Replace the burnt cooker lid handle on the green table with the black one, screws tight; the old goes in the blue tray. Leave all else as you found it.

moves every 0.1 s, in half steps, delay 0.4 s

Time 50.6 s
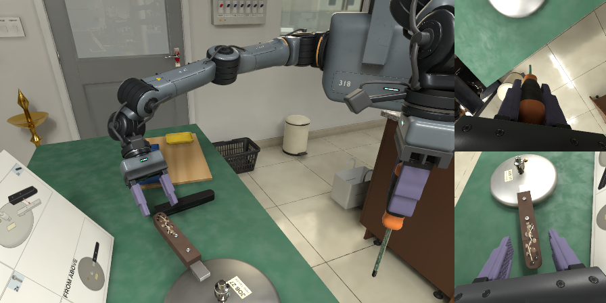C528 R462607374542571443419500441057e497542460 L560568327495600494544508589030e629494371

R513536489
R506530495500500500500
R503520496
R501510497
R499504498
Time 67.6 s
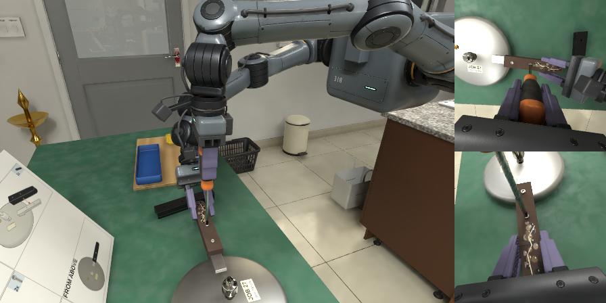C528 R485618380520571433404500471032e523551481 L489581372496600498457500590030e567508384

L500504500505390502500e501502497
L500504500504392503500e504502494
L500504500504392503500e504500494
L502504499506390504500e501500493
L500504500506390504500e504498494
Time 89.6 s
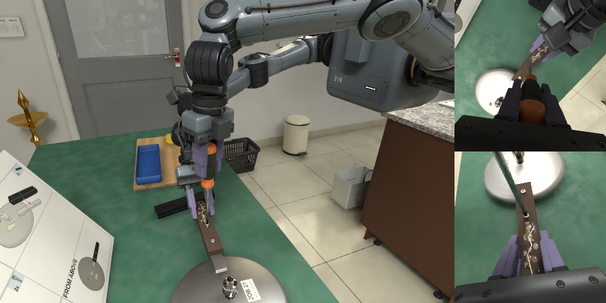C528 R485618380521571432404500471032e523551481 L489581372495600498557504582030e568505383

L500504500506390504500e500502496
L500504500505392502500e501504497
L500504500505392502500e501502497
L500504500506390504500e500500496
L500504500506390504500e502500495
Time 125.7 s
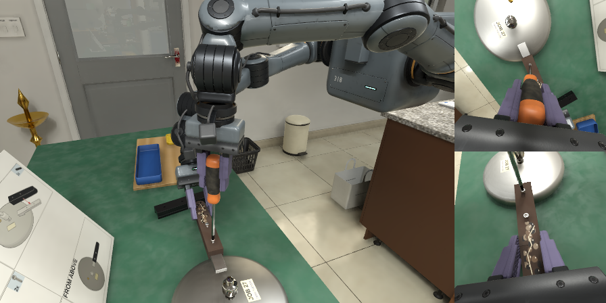C528 R485618380521571432404500471032e523551481 L493581359495600498400496509030e569508378

L501504502505390502500
L501504502505392502500e503502496
L501504502505390502500e504496498
L501504502505390502500e504500496
L501504502505390502500e503500496
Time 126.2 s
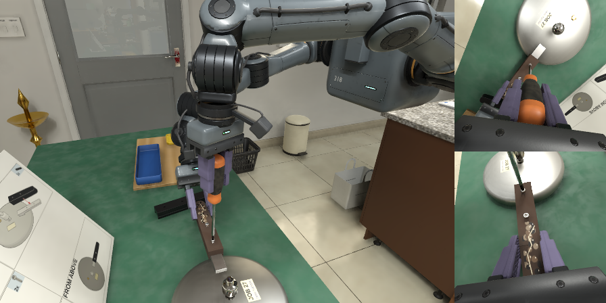C528 R485618380521571432404500471032e523551481 L493581359495600498443496418030e569508378

L501504502505392502500e504498498
L501504502505392502500
L501504502504398503500
L501504502503436501500
L500504500503478501500
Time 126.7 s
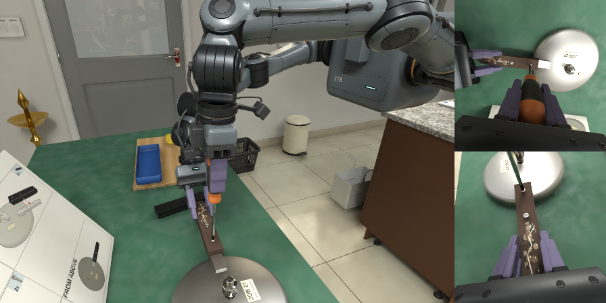C528 R485618380521571432404500471032e523551481 L494581359495600498542500409030e570507377

hold
L500504500500498500500
hold
hold
L500498500e503490501
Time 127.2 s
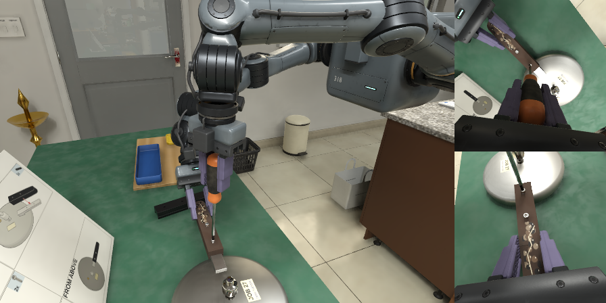C528 R485618380521571432404500471032e523551481 L494581360495600498580503440030e569510377

L503492501e505482502
L510476506e517472494
L523464511e529464481
R500496500 L541454515e548450467
R500492500 L558452522e564442459
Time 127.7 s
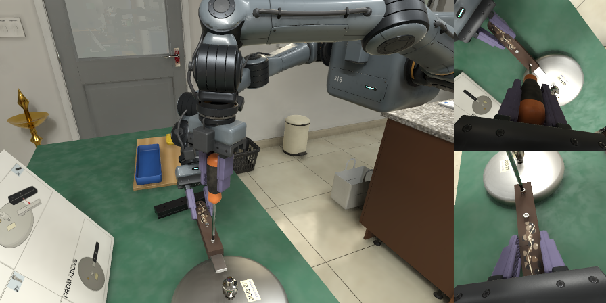C528 R485618380521571432404500471032e523551481 L494580360495600498580503440030e570508377

R499480498 L570450528e574438461
R501470497 L575452530e573444468
R500462500 L570454528e566454476
R499460503 L562460525e558458487
R498466501 L545472518e540468496
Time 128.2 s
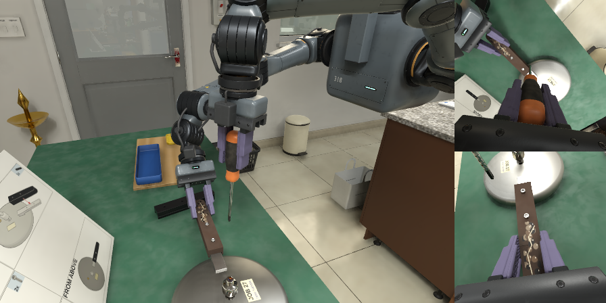C528 R485616380520571433404500471032e522550482 L507568365495600497580503440030e585494368

R500480500 L526484512
R499490498 L512492505
hold
hold
R500500500
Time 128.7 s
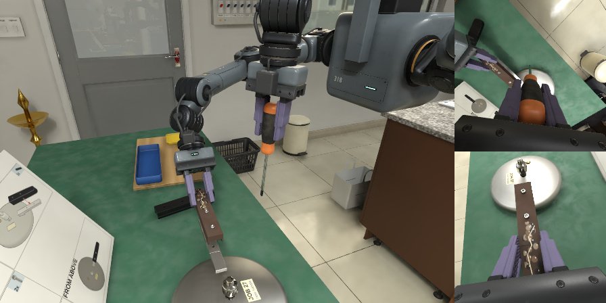C528 R485607380520571433404500471032e520546485 L521559371495600498580503440030e599484364

hold
R499500503
R495498512
R487496529 L500500500500502500500
R478492554
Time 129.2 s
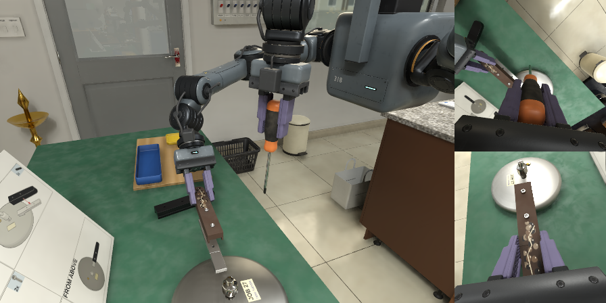C528 R485607380520571433404500471032e520545485 L521559371495600498580503440030e599484364

R469490576499502498500
R461490593
R458492604
R459494606500500500500
R457496606500502500500
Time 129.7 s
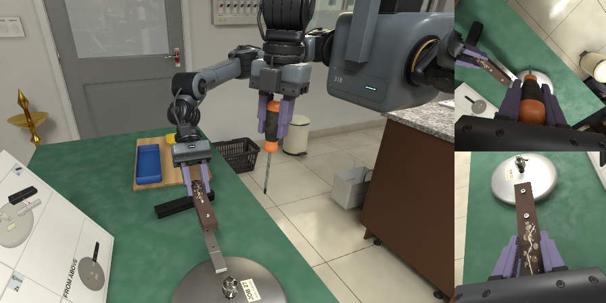C528 R481606391520571432404500472032e513546498 L522559371495600498580503440030e599484363

R457498606
R457500606499502498500
R457500606
R456500605
R456498605500502500500
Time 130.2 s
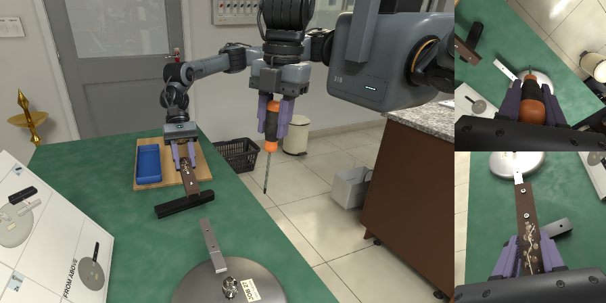C528 R469604421519571432404500473032e506546524 L522559371495600498580503440030e599484363

R457500606
R458500604
R460500598500502500500
R464498580
R474500560
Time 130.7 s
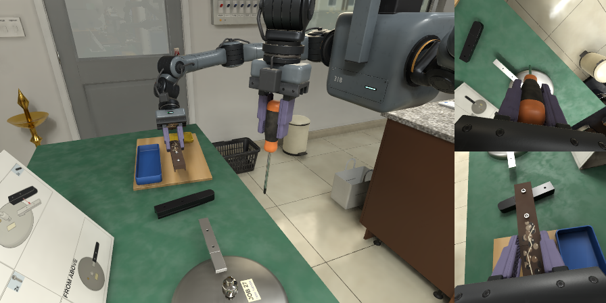C528 R457604451518570431403500475032e507544542 L521559371495600498580503440030e599484363

R486500534
R494500514
hold
R500500500
hold
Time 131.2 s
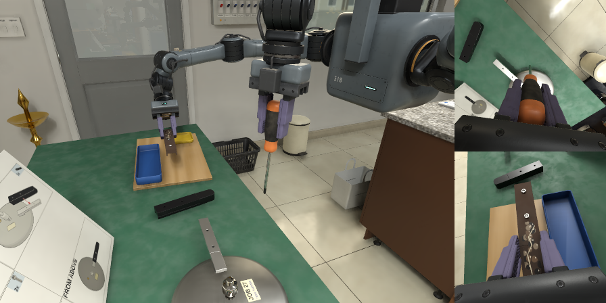C528 R449604471517570431403500475032e507541548 L521559371495600498580503440030e599484364

hold
R501500502500502500500 B500499501
R501500506 B500497505
R502500513500504500500 B499494509
R504498516500506500500 B499491513
R506498521500506500500 B499489517
R504498522500508500500 B499488519
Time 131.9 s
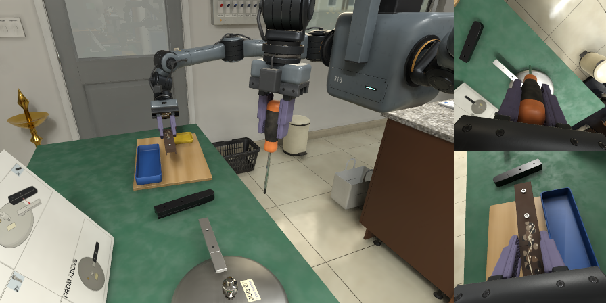C528 R449604472517571431403500476032e507541549 L522559371495600498580503440030e599484364

R505500520500508500500 B499488518
R505500520497506499500 B499488517
R504498518497504499500 B499490514
R504498512500504500500 B500493511
R503500505 B500497506
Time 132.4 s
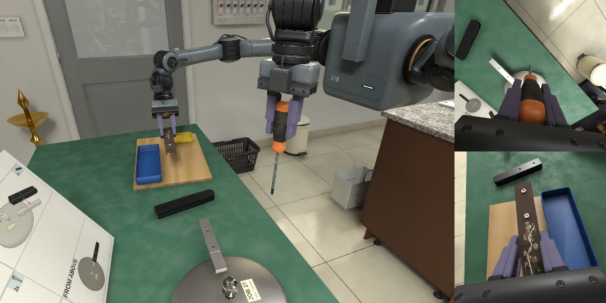C528 R449604472517571432403500476032e503543557 L526559370495600498583503445030e605484368

hold
hold
hold
hold
hold
